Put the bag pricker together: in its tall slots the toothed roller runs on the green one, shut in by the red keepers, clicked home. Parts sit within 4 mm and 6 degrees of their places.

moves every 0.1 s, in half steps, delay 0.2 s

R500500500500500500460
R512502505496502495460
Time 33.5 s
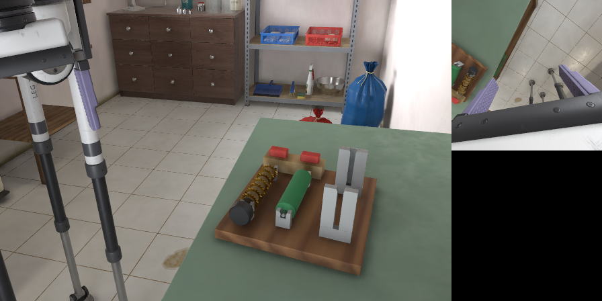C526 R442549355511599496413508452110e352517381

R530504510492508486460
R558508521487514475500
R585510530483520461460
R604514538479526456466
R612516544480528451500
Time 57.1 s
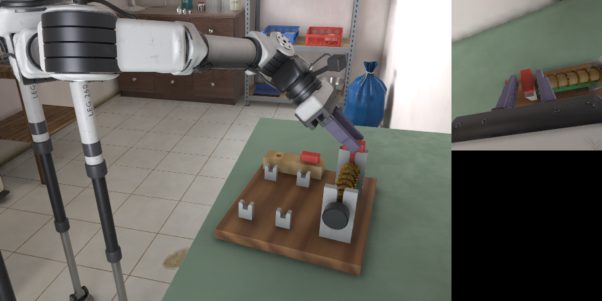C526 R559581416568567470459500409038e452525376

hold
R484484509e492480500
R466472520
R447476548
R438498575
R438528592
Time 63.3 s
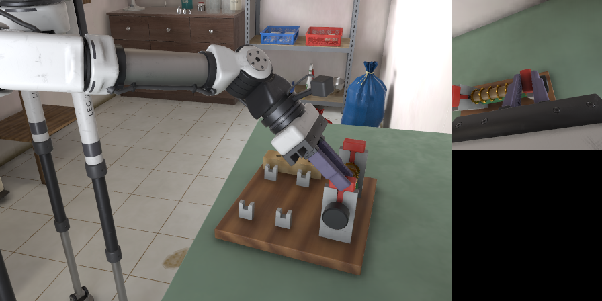C526 R544581382568567470459500409019e423527363

hold
hold
R504512499e502496501
R500500500e496488501
R500498500e496488501
hold
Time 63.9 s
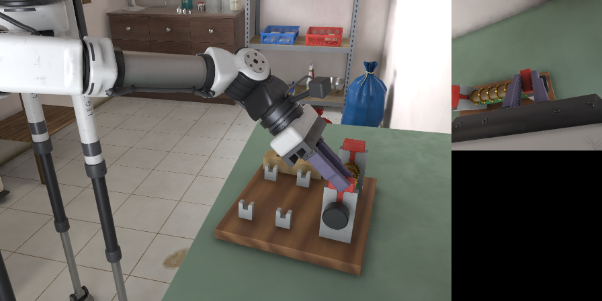C526 R544581382568567470459499409019e423526363

hold
R501498502502498501519
hold
hold
hold
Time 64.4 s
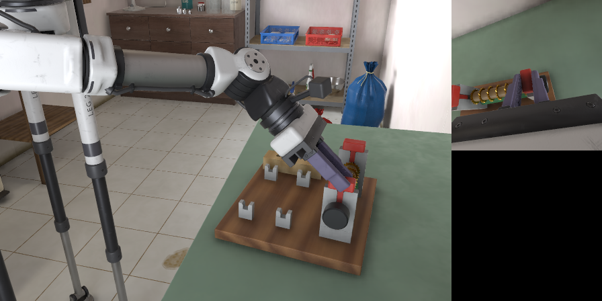C526 R544581382568567470460500408023e422526364

R499500498501500502500
hold
hold
hold
R487488506500500500540
R475476513500500500540
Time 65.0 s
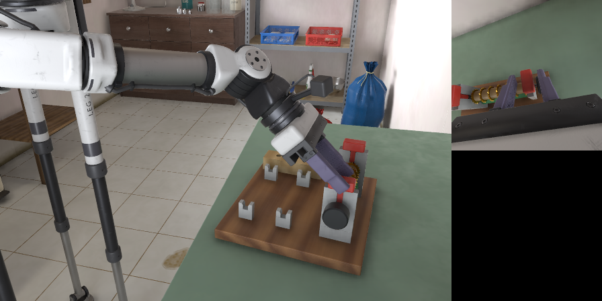C526 R544581382567568470460500408038e422525364

R456460529500500500540
R448452545500500500540
R448456566500500500540
R457468576500500500537e496466509
R469482567
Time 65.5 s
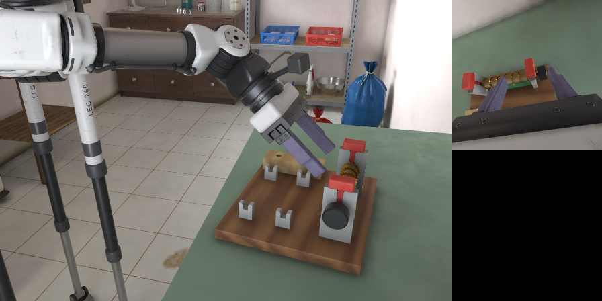C526 R534572391567568470460500408088e416519364

R479488545
R490494524
hold
hold
hold
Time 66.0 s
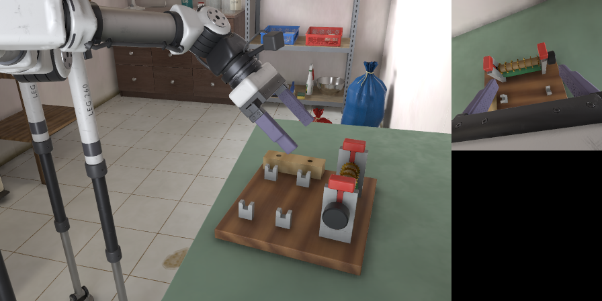C526 R529569401567568470460500408110e417515365

hold
hold
hold
hold
hold
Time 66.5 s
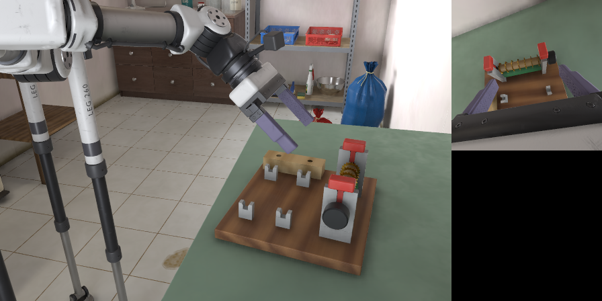C526 R529569401567568471460500408110e417515365

hold
hold
hold
hold
hold
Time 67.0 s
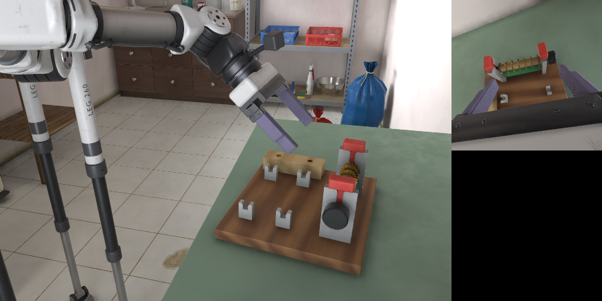C526 R529569401567568471460500408110e417515365

done
